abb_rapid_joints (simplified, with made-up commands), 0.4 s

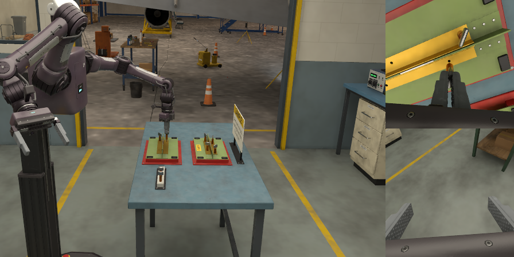R joints 148 20 79 123 70 -13 -27, 227 -671 445, 59 -54 -60, -67 -74 1, 110. L joints 72 63 -93 70 -69 -1 73, 488 468 113, 0 0 -100, 40 92 0, 5. Torso joints 905. Base. Camera 653 -1698 853, 0 95 -31, 100 2 3
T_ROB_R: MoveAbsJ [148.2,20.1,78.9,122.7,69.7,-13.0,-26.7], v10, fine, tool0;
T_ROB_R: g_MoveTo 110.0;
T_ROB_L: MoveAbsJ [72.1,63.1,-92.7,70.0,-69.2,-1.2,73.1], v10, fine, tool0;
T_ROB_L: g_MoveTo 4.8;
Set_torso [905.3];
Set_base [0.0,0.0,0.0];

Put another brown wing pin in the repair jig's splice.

T_ROB_L: MoveAbsJ [71.5,62.1,-92.8,68.5,-69.0,-0.7,72.6], v20, fine, tool0;
T_ROB_L: g_MoveTo 0.2;
